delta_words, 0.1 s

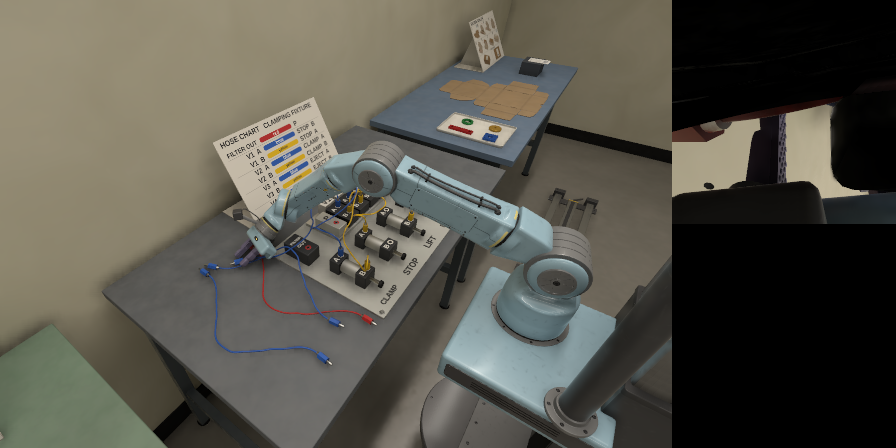R -275 726 733, -71 54 -44, 53 0 -85, 29. Base. Camera 747, -1 64 76, 100 1 0

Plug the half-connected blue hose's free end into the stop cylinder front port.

R left 1 down 5 near 1 tipleft 1 B500500500
